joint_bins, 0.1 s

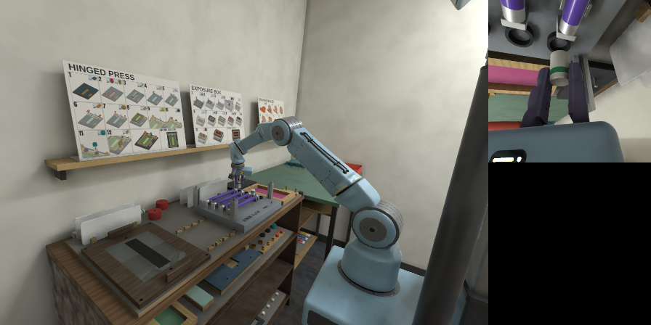R joints 8 50 -12 68 -18 61 29, 703 -199 902, 13 -22 -97, 87 50 0, 20. Torso joints 458. Base. Camera 63 704 1254, 54 -81 -21, -82 -57 6

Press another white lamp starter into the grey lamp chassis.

128 128 128 128 128 128 128 0 128 128 128 128
